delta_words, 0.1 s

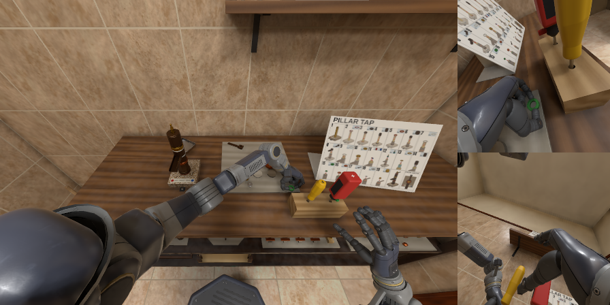R 331 437 172, -46 -7 89, -5 -99 -11, 96, tips 15 -12 123, 21 106 124, 4 106 125, -13 107 122, -28 104 102. L 283 607 384, 4 97 -25, -99 0 -17, 12, tips 17 -28 106, 18 -65 108, 6 -45 63, -10 -43 56, -22 -42 50. Base. Head 18 44. Camera 612, 0 70 72, 100 0 0

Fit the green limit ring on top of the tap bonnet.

R right 0 tipaway 0t500500500i500500500r500500500 L up 3 tipaway 0 close 12t500497499i501505498m500500500r500500500l500500500 B500500500
